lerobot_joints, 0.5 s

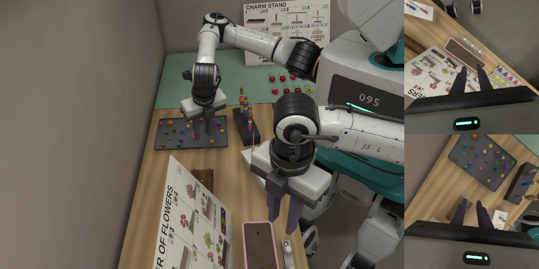R joints 135 77 -128 122 -86 101 -30, 339 -408 163, -7 -21 -97, -95 32 0, 30. L joints 112 4 -89 57 107 -104 55, 520 20 298, 0 0 -100, 0 100 0, 30. Torso joints 334. Base. Camera 859 210 864, -48 -58 -66, -71 70 -9
{"right_j1.pos": 134.6, "right_j2.pos": 76.8, "right_j3.pos": -127.9, "right_j4.pos": 122.1, "right_j5.pos": -85.6, "right_j6.pos": 101.2, "right_j7.pos": -29.8, "right_grip.pos": 23, "left_j1.pos": 112.2, "left_j2.pos": 4.4, "left_j3.pos": -88.7, "left_j4.pos": 56.8, "left_j5.pos": 107.1, "left_j6.pos": -104.5, "left_j7.pos": 54.9, "left_grip.pos": 24, "t1.pos": 334.2, "forward.pos": 0.0, "left.pos": 0.0, "turn_left.pos": 0.0}

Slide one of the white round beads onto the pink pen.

{"right_j1.pos": 131.4, "right_j2.pos": 90.9, "right_j3.pos": -127.2, "right_j4.pos": 106.7, "right_j5.pos": -90.4, "right_j6.pos": 94.6, "right_j7.pos": -53.2, "right_grip.pos": 23, "left_j1.pos": 112.2, "left_j2.pos": 4.4, "left_j3.pos": -88.7, "left_j4.pos": 56.7, "left_j5.pos": 107.2, "left_j6.pos": -104.5, "left_j7.pos": 54.8, "left_grip.pos": 24, "t1.pos": 334.3, "forward.pos": 0.0, "left.pos": 0.0, "turn_left.pos": 0.0}
